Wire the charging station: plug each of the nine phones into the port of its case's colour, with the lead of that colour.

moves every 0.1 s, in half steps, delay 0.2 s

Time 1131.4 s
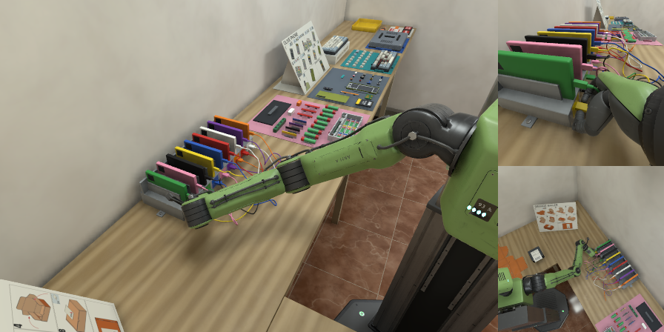C539 R447691431452583527550502586009t518530606i518565608m506544575r490540566e527642418

R520484487503502501500m500500499
R525478484506502501500
R529470482506500501500
R530466481506500501500
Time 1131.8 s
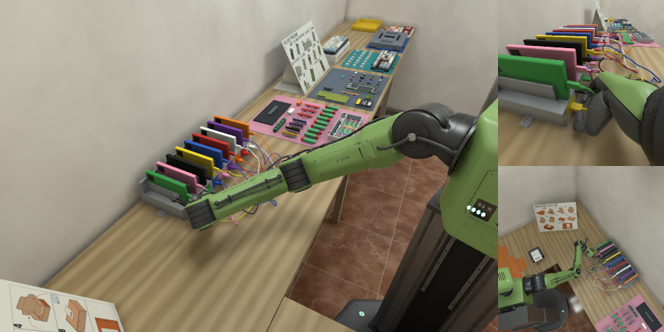C539 R451688428451582529550499586009t518530606i518565608m506544575r490540567e529643420

R530462481506496506500
R530458481507486515500
R533458481508480521500
R537460484508478523500
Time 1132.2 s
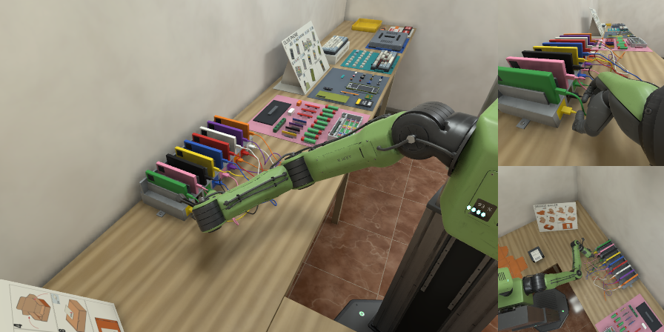C539 R456681424448579531548497588009t518530606i518565608m506544575r490540567e532642426

R529470486505482518500
hold
R501496497
hold
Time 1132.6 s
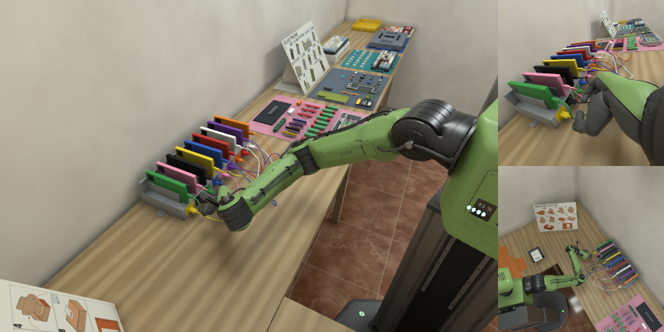C539 R462674421433569526536500593009t518530606i518565608m506544575r490540567e536639435

R500500500
R501496502e501494502
R500484500e501482502
R500474500e501472502
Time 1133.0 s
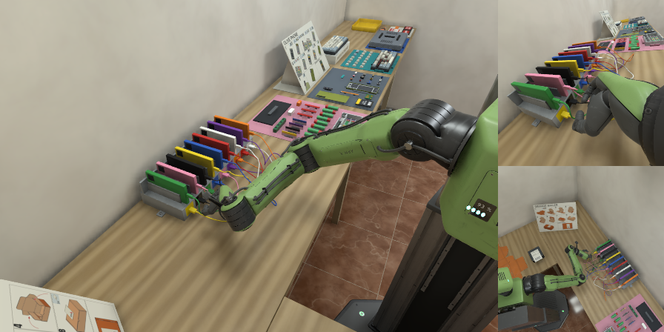C539 R462673421433569526536499593009t518530606i518565608m506544575r490540567e536638435

R502472499e501472502
R502482499e501482502
hold
hold
